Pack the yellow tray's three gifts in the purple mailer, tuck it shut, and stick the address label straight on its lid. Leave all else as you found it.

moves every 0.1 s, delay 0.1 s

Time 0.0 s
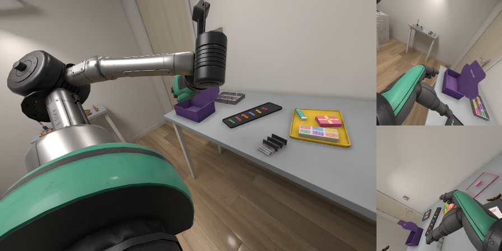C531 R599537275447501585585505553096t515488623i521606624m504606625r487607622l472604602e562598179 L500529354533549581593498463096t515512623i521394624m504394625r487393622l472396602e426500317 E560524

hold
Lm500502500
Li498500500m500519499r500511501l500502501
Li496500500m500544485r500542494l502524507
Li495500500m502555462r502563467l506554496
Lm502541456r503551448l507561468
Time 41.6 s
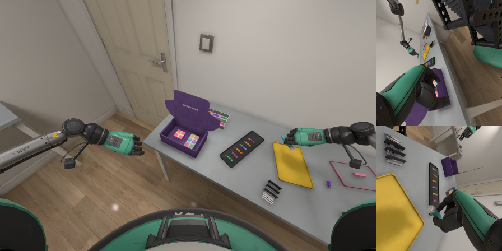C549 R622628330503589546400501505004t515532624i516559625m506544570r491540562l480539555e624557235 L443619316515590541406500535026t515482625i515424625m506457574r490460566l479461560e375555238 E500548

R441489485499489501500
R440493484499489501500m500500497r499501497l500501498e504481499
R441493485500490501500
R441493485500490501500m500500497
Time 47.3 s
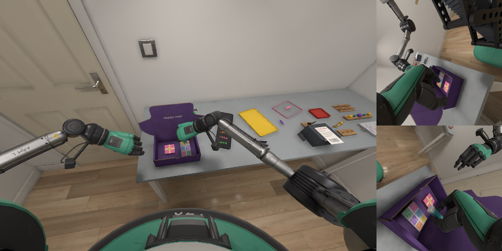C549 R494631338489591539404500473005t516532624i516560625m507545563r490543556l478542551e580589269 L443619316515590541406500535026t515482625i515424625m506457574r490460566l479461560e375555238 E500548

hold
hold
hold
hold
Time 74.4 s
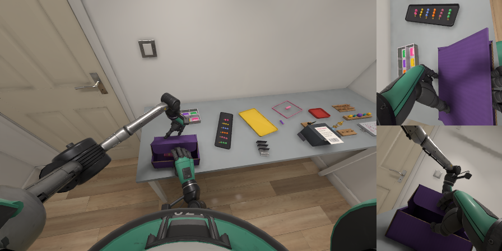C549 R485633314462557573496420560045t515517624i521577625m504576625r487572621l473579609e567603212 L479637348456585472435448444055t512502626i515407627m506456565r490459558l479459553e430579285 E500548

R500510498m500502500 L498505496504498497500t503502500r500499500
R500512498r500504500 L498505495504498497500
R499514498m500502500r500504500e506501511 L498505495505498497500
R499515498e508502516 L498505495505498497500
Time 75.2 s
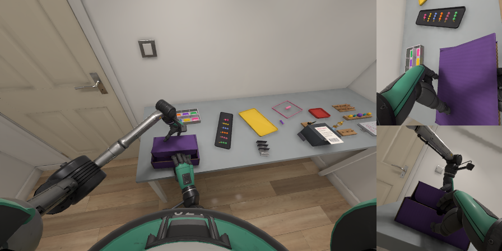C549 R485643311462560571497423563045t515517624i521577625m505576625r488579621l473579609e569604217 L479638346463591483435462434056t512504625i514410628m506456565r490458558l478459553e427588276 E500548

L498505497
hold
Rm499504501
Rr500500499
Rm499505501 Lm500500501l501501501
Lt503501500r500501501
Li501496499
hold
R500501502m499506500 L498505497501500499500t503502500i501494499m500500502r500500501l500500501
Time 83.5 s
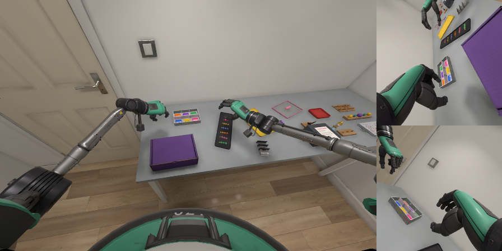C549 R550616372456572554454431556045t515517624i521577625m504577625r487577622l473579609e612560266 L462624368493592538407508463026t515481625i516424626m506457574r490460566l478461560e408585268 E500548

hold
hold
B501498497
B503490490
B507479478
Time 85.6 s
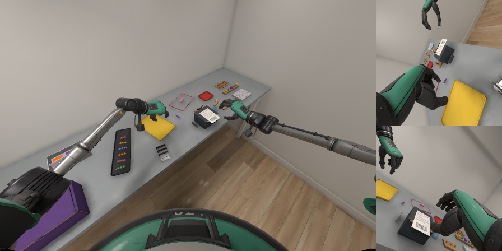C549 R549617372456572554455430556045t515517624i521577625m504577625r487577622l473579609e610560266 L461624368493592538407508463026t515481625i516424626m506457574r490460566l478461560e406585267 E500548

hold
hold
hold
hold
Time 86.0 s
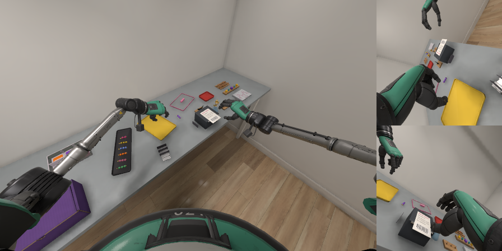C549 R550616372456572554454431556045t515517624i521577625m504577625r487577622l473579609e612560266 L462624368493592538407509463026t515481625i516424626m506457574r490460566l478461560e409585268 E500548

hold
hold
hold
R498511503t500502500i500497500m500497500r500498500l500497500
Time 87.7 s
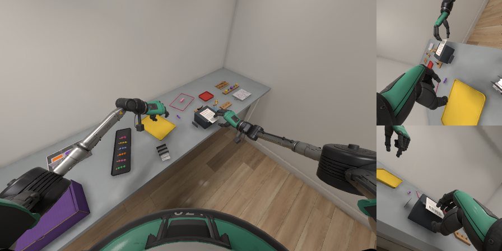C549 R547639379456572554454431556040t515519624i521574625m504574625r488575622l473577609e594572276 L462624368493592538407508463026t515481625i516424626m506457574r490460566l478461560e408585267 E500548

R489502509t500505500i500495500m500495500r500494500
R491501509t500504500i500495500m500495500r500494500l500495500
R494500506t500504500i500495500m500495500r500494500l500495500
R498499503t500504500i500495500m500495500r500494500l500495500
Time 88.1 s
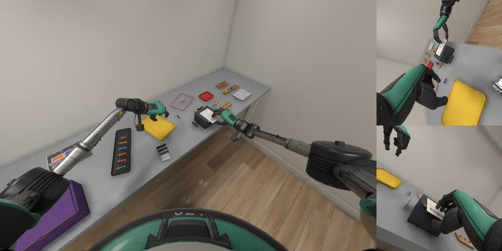C549 R544640382455572553454430555029t515524624i521569625m504569625r488568622l473572609e589573279 L462624368493592538407508463026t515481625i516424626m506457574r490460566l478461560e408585267 E500548

R500498501t500504500i500495500m500495500r500494500l500495500
R500497500t500504500i500495500m500495500r500494500l500495500
R500496500t500504500i500495500m500495500r500494500l500495500
R500495500t500505500i500495500m500495500r500494500l500495500
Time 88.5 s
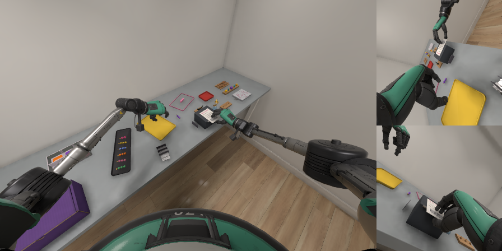C549 R543639383455572553454431555017t515530624i521562625m504561626r487560622l473565609e588573280 L462624368493592538407508463026t515481625i516424626m506457574r490460566l478461560e408585267 E500548

R500495500t500505500i500495500m500495500r500494500l500495500
R500495500t500505500i500495500m500495500r500495500l500495500
R500495500t500505500i500495500m500494500l500495500
R500495500t500505500i500494500l500495500
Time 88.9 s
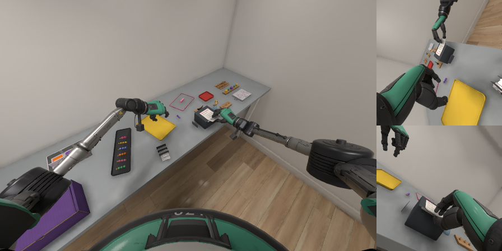C549 R543637383455572553454431555005t515535625i521556626m504555626r487553622l473559609e590572279 L462624368493592538407508463026t515481625i516424626m506457574r490460566l478461560e408585267 E500548

Rt500505500i500496500l500496500
Rt500504499i500498499r500498499l500496500
R500499499t500507497i499496498m500497498r500495499l500495500
Rt501512495i499494497m500496497
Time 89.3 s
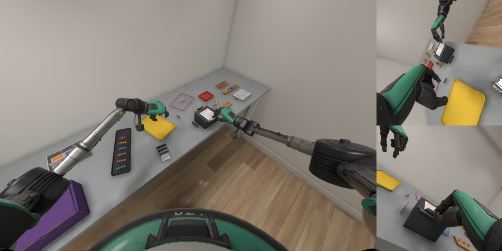C549 R543636383455572553454431555000t516538625i521552626m504552626r487551622l473553609e591572279 L462624368493592538407508463026t515481625i516424626m506457574r490460566l478461560e408585267 E500548

Rt501517493i499494497m500496497r501498499
Rt502517494i500495498m500497499r501499499
hold
Rr500499500
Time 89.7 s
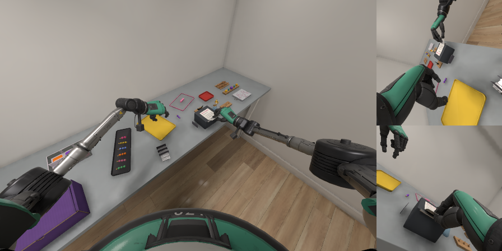C549 R543636383455572553454430555000t515538624i521550625m504551625r488549621l473549609e591571279 L462624368493592538407508463026t515481625i516424626m506457574r490460566l478461560e408585267 E500548

R501499499
R504495495501500500500
R508489490r500498499
R513485485502500502500
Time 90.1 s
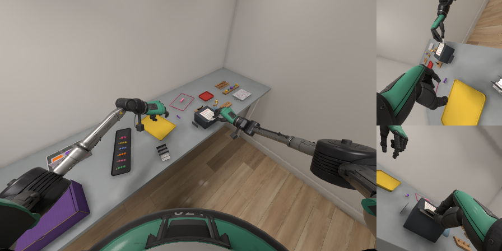C549 R543635383455572554454430555000t515539624i521549625m504551626r488549622l473549609e593571278 L462624368493592538407508463026t515481625i516424626m506457574r490460566l478461560e408585267 E500548

R516483481504500504500
R520481477506500505500
R521476475508500506500
R519470474509500508500e527490474
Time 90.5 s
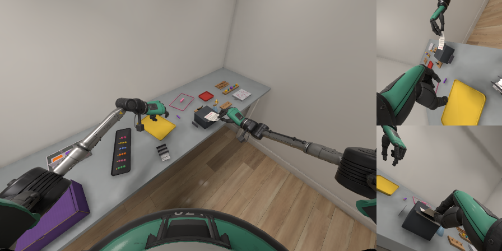C549 R550629375453567557457426551000t515539624i521549625m504551626r488547621l473549609e603569270 L462624368493592538407508463026t515481625i516424626m506457574r490460566l478461560e408585267 E500548

R511466475510502509500e523491474
R483474479509509507500e511507474
R453486483508516505500e494530474
R435496486505520503500e476549475
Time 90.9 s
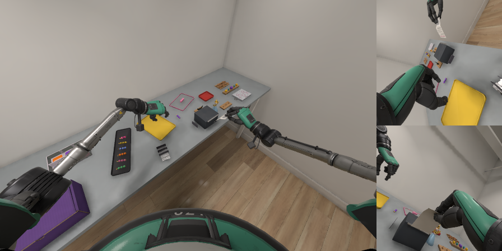C549 R552616366450553568468415543000t515539624i521549625m504551626r488547621l473549609e612567259 L461623368493592538407508463026t515481625i516424626m506457574r490460566l478461560e408585267 E500548

R432499488504521502500e459559476
R433499488504521501500t502514495m500496498e444559479
R434500488504522501500e433553484
R435500489504522500500e427542490
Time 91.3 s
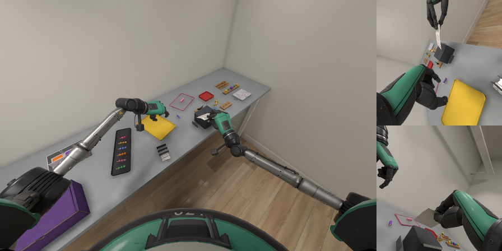C549 R526615361470547583484412544000t515539624i521549625m504551626r488547621l473549609e597589249 L462624368493592538407508463026t515481625i516424626m506457574r490460566l478461560e408585267 E500548

R438500490504521500500e426530496
R450500492503516500500
R464500494502511501500
R481500497501506500500
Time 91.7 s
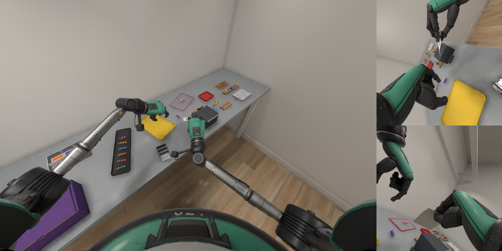C549 R504615358493543590496410543000t515539624i521549625m504551626r488547621l473549609e568603247 L462624368493592538407508463026t515481625i516424626m506457574r490460566l478461560e408585268 E500548

hold
hold
hold
hold
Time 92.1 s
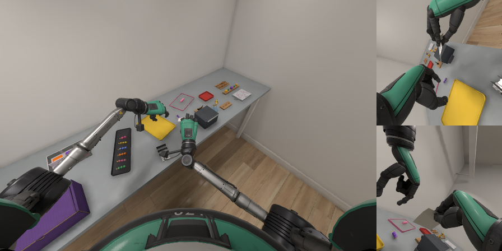C549 R497615357500542591499409542000t515539624i521549625m504551626r488547621l473549609e562604247 L462624368493592538407508463026t515481625i516424626m506457574r490460566l478461560e408585267 E500548

hold
R500499500 B499501501
B497504506
B493509513
B489514521
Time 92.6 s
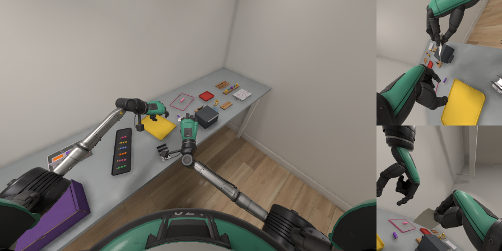C549 R497615357500542591499409542000t515539624i521549625m504551626r488547621l473549609e561603247 L461624368493592538407508463026t515481625i516424626m506457574r490460566l478461560e408585267 E500548

B485519527
B482523534
B479527539
B476530545
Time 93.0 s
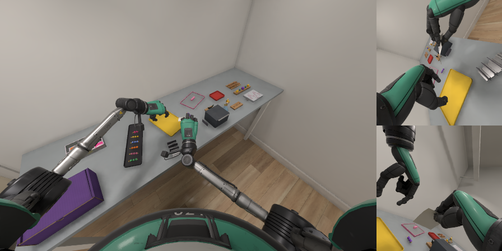C549 R497615357500542591499409542000t515539624i521549625m504551626r488547621l473549609e562603247 L462624368493592538407508463026t515481625i516424626m506457574r490460566l478461560e408585267 E500548

B473533549
B471535553
B469537556
B468539558
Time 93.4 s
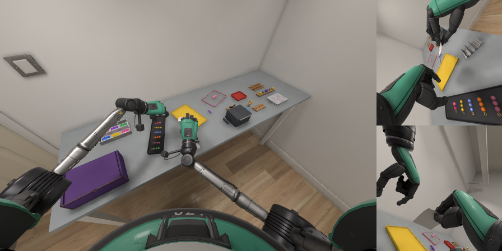C549 R497615357500542591499409542000t515539624i521549625m504551626r488547621l473549609e559603247 L462624368493592538407508463026t515481625i516424626m506457574r490460566l478461560e405585264 E500548

B467540559
B467540560
B467539560
B468538558
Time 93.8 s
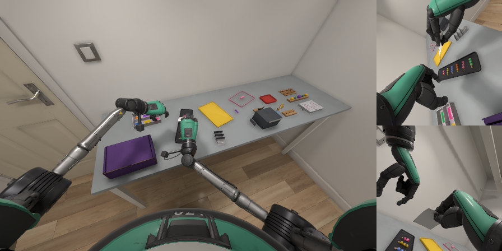C549 R498615357500542591499409542000t515539624i521549625m504551626r488547621l473549609e562603247 L462624368493592538407509463026t515481625i516424626m506457574r490460566l478461560e408585267 E500548

Rt501514495m501495497 B469537555
B471535552
B474532548
B477529543
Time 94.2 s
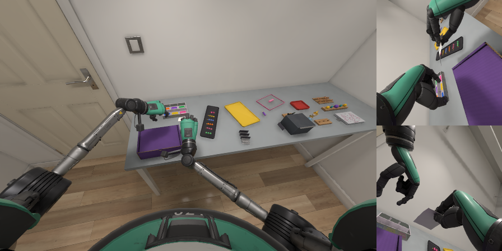C549 R498615357500542591499409542000t515539624i521549625m504551625r488547621l473549609e562603247 L462624368494592538407509463026t515481625i516424626m506457574r490460566l478461560e409585268 E500548

B480525538
B483522532
B486517525
B490513518
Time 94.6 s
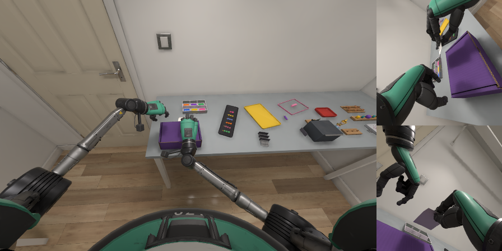C549 R498615357500542591499409542000t515539624i521549625m504551625r488547621l473549609e562603248 L462624368494592538407509463026t515481625i516424626m506457574r490460566l478461560e409585268 E500548

B494508512
hold
hold
hold
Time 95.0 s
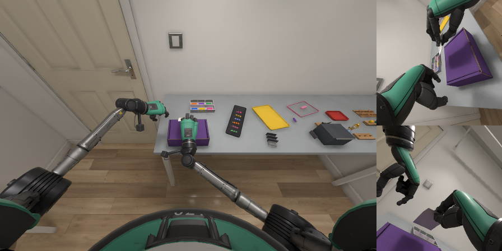C549 R498615357500542591499409542000t515539624i521549625m504551625r488547621l473549609e562604248 L462624368494592538407509463026t515481625i516424626m506457574r490460566l478461560e409585268 E500548

hold
hold
hold
hold
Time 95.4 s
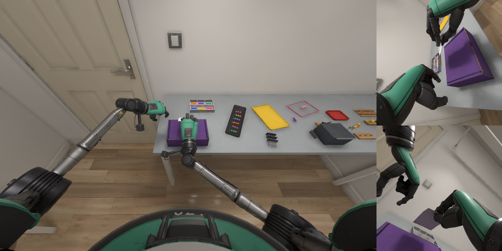C549 R498615357500542591499409542000t515539624i521549625m504551625r488547621l473549609e562603247 L462624368493592538407508463026t515481625i516424626m506457574r490460566l478461560e408585267 E500548

hold
R501502501 L502500501
R502512503 L511501503
R502523504 L521503506
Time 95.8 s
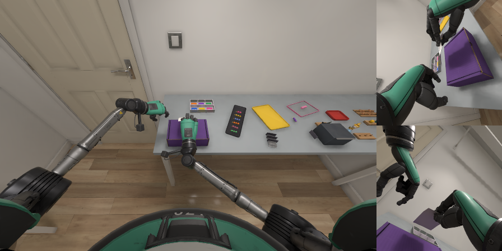C549 R498615357500542591499409542000t515539624i521549625m504551625r488547621l473549609e562603247 L462624368493592538407508463026t515481625i516424626m506457574r490460566l478461560e408585267 E500548

R502529503 L531505509
R502529500500500501500 L536505511
R501527497 L534505509
R500522494 L527503507500500500500
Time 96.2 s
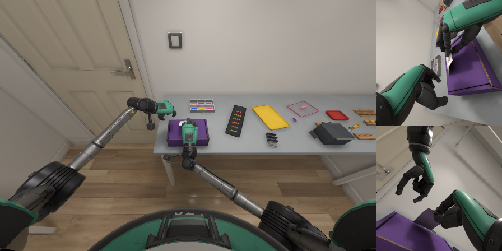C549 R499626358500542591500409542000t515539624i521549625m504551625r488547621l473549609e560603250 L473626371493592538407508463026t515481625i516424626m506457574r490460566l478461560e416586272 E500548

R500513495 L514502503
L505500501
hold
hold
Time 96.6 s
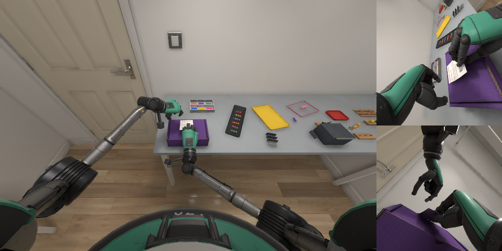C549 R499632357499542591500409542000t515539624i521549625m504551625r488547621l473549609e558603250 L480627373493592538407508463026t515481625i516424626m506457574r490460566l478461560e421586275 E500548

R500500500
hold
Rt502514495i499495498m500496498
hold
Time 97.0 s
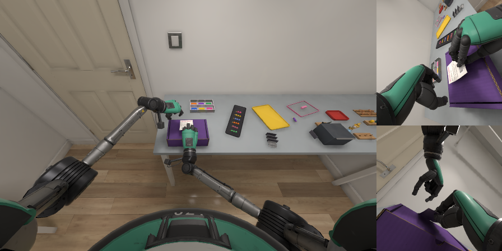C549 R499632357499542591500409542000t515539624i521549625m504551625r488547621l473549609e558603250 L480627373493592538407508463026t515481625i516424626m506457574r490460566l478461560e422586275 E500548

L500500500
R501500500500501501500 L504503501500504501500
R502500500500502502500 L509506503499509503500
R503501500499502502500 L513509504499514505500
